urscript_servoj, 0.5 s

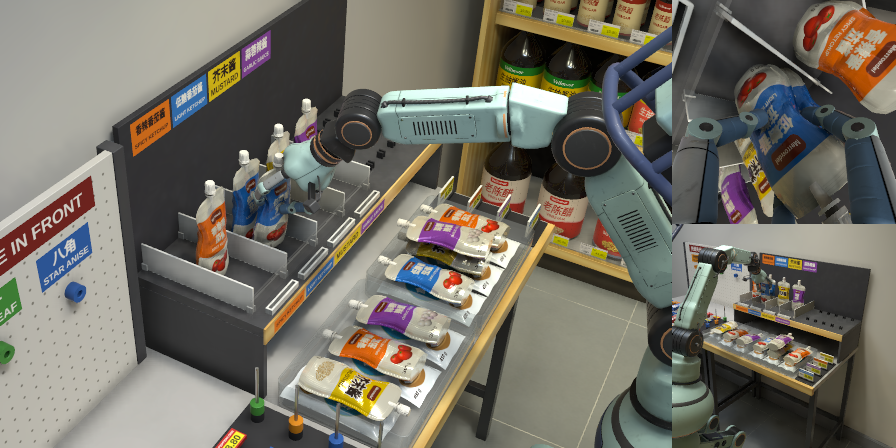R joints -13 18 73 -11 40 13, 674 121 289, 61 5 -79, 79 7 61, 39, tips 0 -27 146, 25 13 146, -24 12 146. Torso joints 118. Base. Camera 8 1260 1214, 34 -72 -60, -89 -46 4
servoj([-0.2222, 0.3159, 1.2726, -0.1937, 0.6977, 0.2206])
rq_move(186)
set_thumb([0.000, -0.027, 0.146])
set_index([0.025, 0.013, 0.146])
set_middle([-0.024, 0.012, 0.146])
set_torso([0.118])
set_base([0.000, 0.000, 0.0000])

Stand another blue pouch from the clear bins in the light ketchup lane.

servoj([-0.1785, 0.3097, 1.3096, -0.0093, 0.6518, -0.0534])
rq_move(213)
set_thumb([0.000, -0.025, 0.145])
set_index([0.020, 0.012, 0.145])
set_middle([-0.020, 0.011, 0.144])
